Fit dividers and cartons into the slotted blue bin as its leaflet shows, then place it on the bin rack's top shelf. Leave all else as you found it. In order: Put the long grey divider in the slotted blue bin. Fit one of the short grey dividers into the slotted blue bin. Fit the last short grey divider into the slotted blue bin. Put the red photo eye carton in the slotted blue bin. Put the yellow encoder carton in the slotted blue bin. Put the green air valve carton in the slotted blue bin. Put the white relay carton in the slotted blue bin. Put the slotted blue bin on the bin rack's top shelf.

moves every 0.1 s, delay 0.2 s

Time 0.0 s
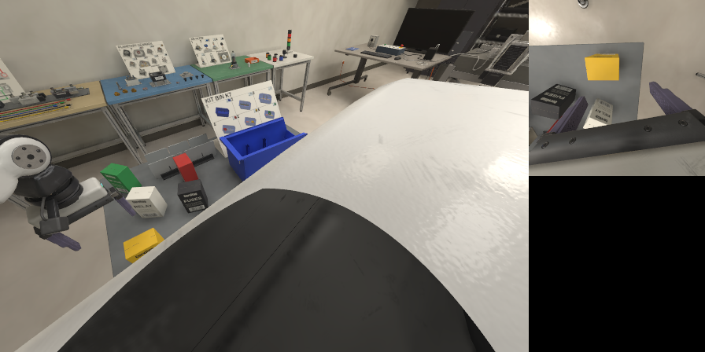C546 R401604303499600500433499426110e403556214 E452546

hold
E510495
E534484
E562470
E579462
E573464
E549476
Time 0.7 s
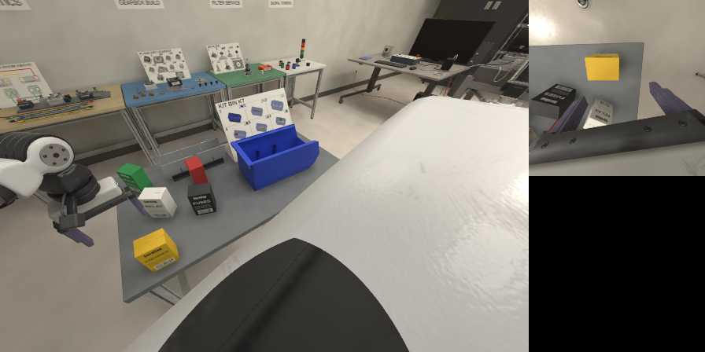C543 R409605311499600500426499433110e402557223 E457543

hold
hold
hold
hold
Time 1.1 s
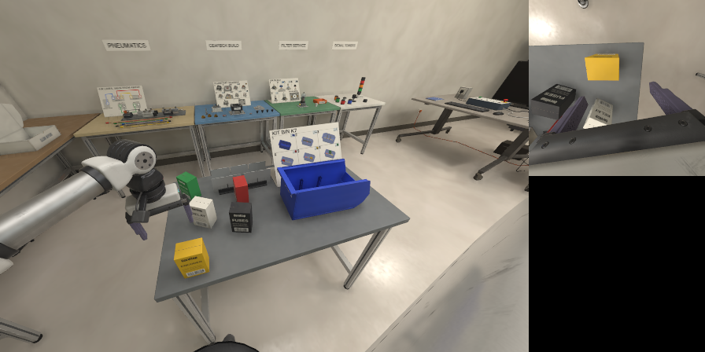C536 R432607330499600500412499453110e403560246 E471536

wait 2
R500499500
R500494500e500494500
R500485500e500485500
R500476500e500477500
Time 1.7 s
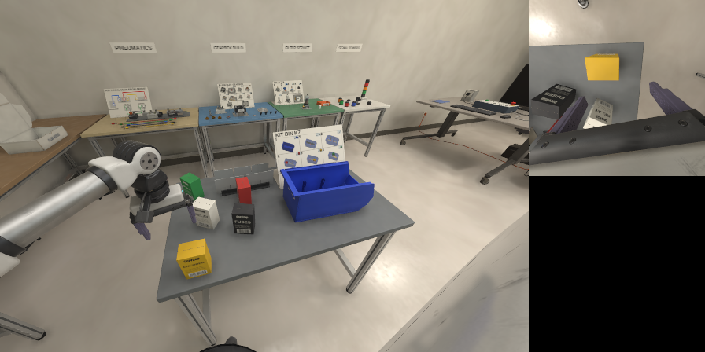C536 R433607331499600500411499454110e403560247 E472536

R500473500e500474500
R500473500e500474500
R500476500e500476500
R500482500e499479500
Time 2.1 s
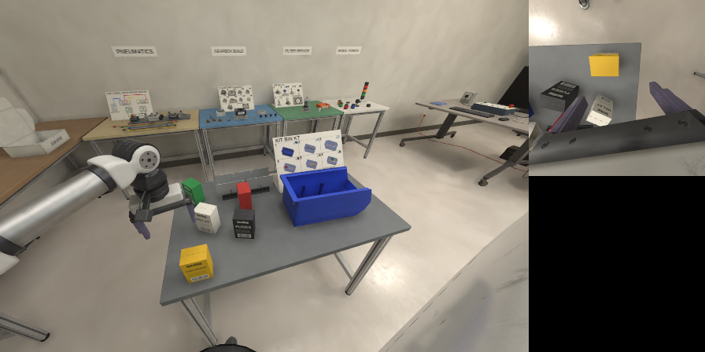C536 R432606331499600500411499454110e403561247 E472536

R500491500
hold
hold
hold
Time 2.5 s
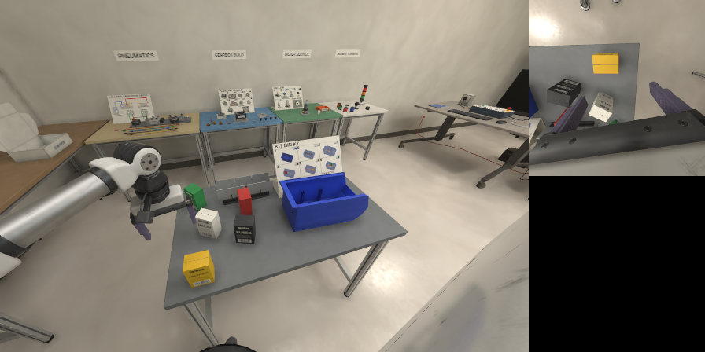C536 R432608331499600500411499454110e403560247 E472536

hold
hold
B502498497
B511492488
B523483474
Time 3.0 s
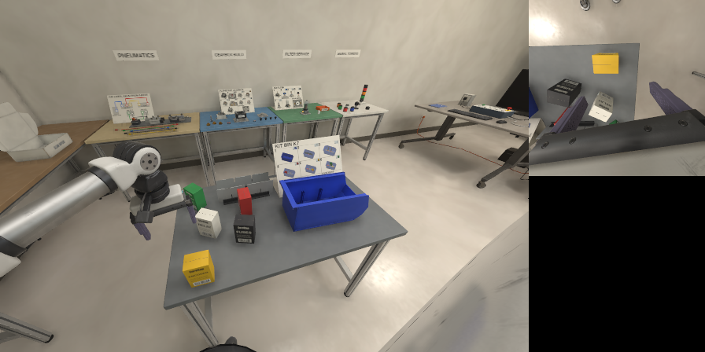C536 R433607331499600500411499454110e403560247 E472536

B535474461
B544467450
B548463445
B548463445
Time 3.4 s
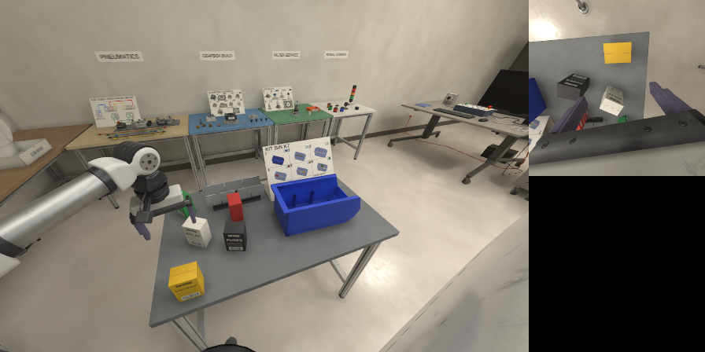C536 R433607331499600500411500454110e403560247 E472536

B544466450
B537472458
B526481470
B513491485
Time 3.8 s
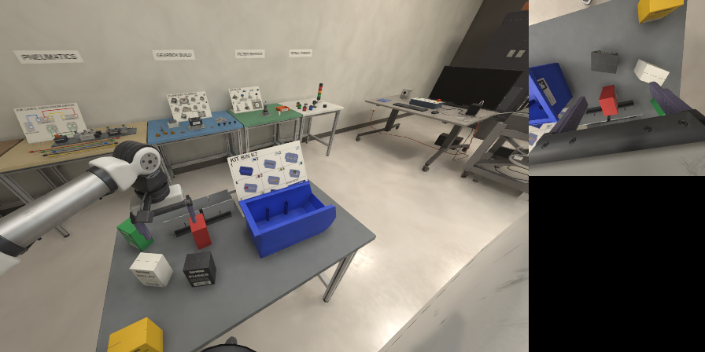C536 R433608331499600499411499454110e403560246 E472536

hold
hold
hold
hold
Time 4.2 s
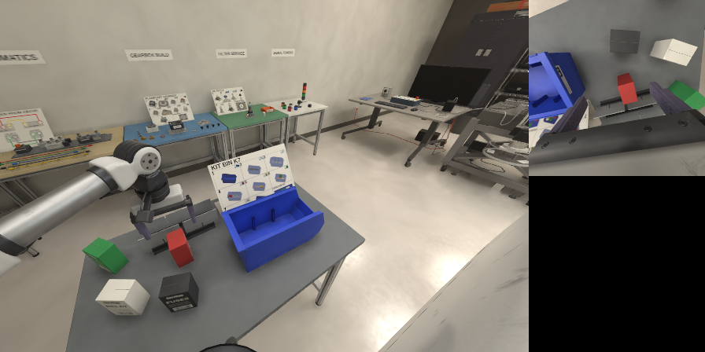C536 R432608331499600499411499454110e403560247 E472536

hold
hold
R504496506500497499500
R509492515501494499500
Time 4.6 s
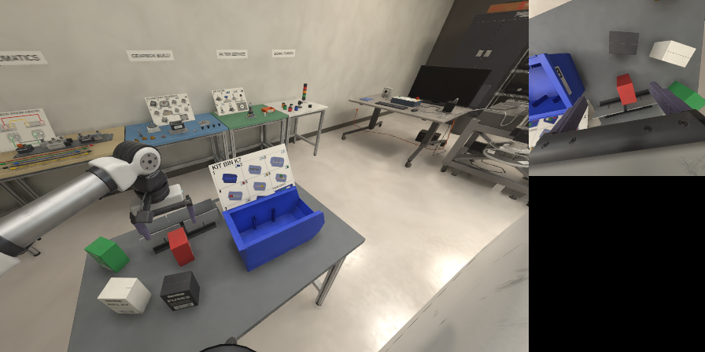C536 R433608331499600500411499454110e403560247 E472536

R516486525502490498500
R521481532502487498500
R525478538502485497500
R526477541502484497500
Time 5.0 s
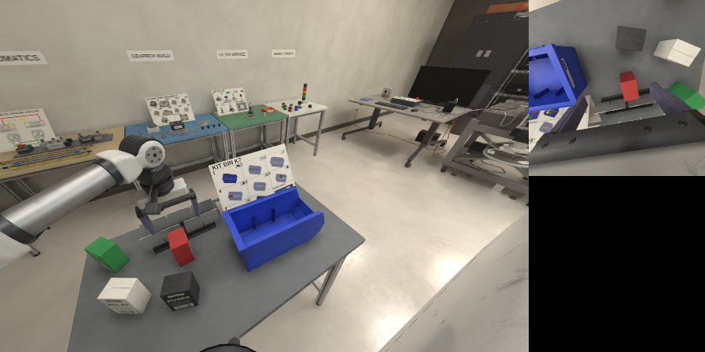C536 R436605336501600501415501447110e404558252 E472536

R526477542503483496500
R526477542503483496500
R526477542503483497500e517492539
R526477541503484497500e517498540
